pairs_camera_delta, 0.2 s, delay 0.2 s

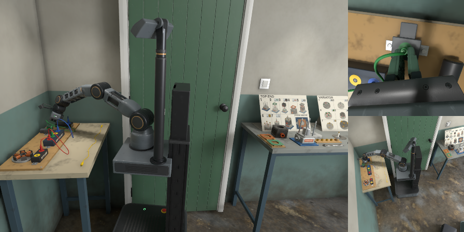R -838 62 1477, -49 87 8, -41 -31 86, 11. Base. Camera 631, 5 -95 -32

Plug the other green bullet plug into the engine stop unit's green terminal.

position x=-1 y=-2 z=+0 rotation rx=+0.1 ry=+0.1 rz=-0.1 grip=+15 | base forward=+0 left=+0 turn_left=+0.0
